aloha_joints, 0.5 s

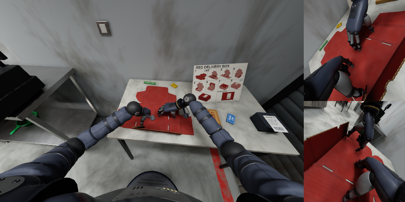R joints 34 20 -36 77 67 -74 -60, 536 -80 15, 3 3 -100, 10 99 4, 96, tips 15 -10 124, 21 104 125, 4 103 126, -13 105 122, -28 103 103. L joints 31 25 -51 104 28 -79 27, 481 71 31, -15 8 -99, -89 43 17, 49, tips 15 -4 124, 15 -92 125, 6 -44 74, -10 -40 66, -21 -39 60. Torso joints 737. Base. Camera 121 3 647, 66 4 -75, 6 -100 0
[0.539, 0.444, -0.883, 1.819, 0.488, -1.384, 0.473, 0.51, 0.015, -0.004, 0.124, 0.015, -0.092, 0.125, 0.006, -0.044, 0.074, -0.010, -0.040, 0.066, -0.021, -0.039, 0.060, 0.602, 0.348, -0.635, 1.343, 1.166, -1.292, -1.041, 1.00, 0.015, -0.010, 0.124, 0.021, 0.104, 0.125, 0.004, 0.103, 0.126, -0.013, 0.105, 0.122, -0.028, 0.103, 0.103, 0.737, 0.000, 0.000, 0.000]

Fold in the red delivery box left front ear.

[0.543, 0.441, -0.880, 1.804, 0.495, -1.379, 0.467, 0.54, 0.016, -0.001, 0.124, 0.015, -0.092, 0.126, 0.006, -0.044, 0.075, -0.010, -0.040, 0.067, -0.021, -0.040, 0.060, 0.612, 0.325, -0.668, 1.283, 1.125, -1.288, -1.034, 0.97, 0.015, -0.008, 0.124, 0.021, 0.104, 0.125, -0.001, 0.115, 0.125, -0.013, 0.105, 0.122, -0.028, 0.103, 0.103, 0.736, 0.000, 0.000, 0.000]
